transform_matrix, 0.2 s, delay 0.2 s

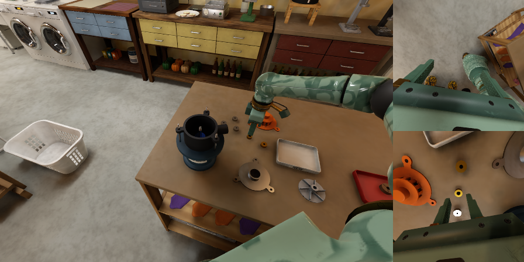R 470 -427 57, 1 0 -100, -67 74 -1, 36. L 404 402 358, 0 0 -100, 0 -100 0, 110. Base. Head -23 48. Camera 122 -31 574, 61 -26 -74, -39 -92 0
right matrix: -0.742 -0.671 0.005 0.470 -0.671 0.742 -0.003 -0.427 -0.002 -0.005 -1.000 0.057; gripper: 0.036
left matrix: 1.000 0.001 -0.004 0.404 0.001 -1.000 -0.002 0.402 -0.004 0.002 -1.000 0.358; gripper: 0.110
base: 0.000 0.000 0.000
head: -0.400 0.840

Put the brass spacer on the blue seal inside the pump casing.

right matrix: -0.741 -0.672 0.007 0.470 -0.672 0.741 -0.003 -0.427 -0.003 -0.007 -1.000 0.051
